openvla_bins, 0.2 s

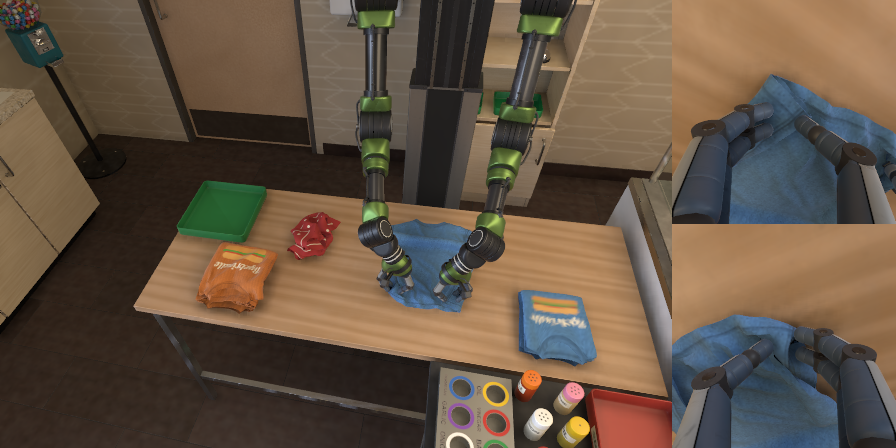R 182 197 1391, 4 67 74, -89 -31 34, 21, tips 0 -20 146, 12 19 147, -12 19 147. L 347 219 1356, 8 68 73, -98 17 -6, 21, tips 0 19 146, 12 -19 147, -12 -18 147. Base. Camera 1190, -6 -68 -73

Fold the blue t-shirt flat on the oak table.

128 131 131 128 129 129 42 128 128 128 128 128 128 128 128 128 128 130 131 128 128 128 42 128 128 128 128 128 128 128 128 128 128 128 128
